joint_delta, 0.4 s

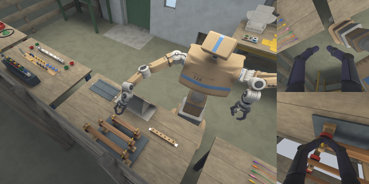R joints 71 47 -62 41 -58 -32 -18, 554 -600 997, 38 -33 -86, 13 94 -31, 0, tips 0 -7 146, 0 5 147. L joints 145 35 -117 126 -73 37 -127, 307 261 1204, 2 4 -100, -53 -85 -5, 20, tips 0 19 146, 0 -18 147. Torso joints 618. Base. Camera 1079 -74 2200, -54 -30 -79, -45 89 -4

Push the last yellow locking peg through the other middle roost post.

R493519507540484490523500t500508496i500487494 L500500500500500500500501t500500500i500500500 B500500500
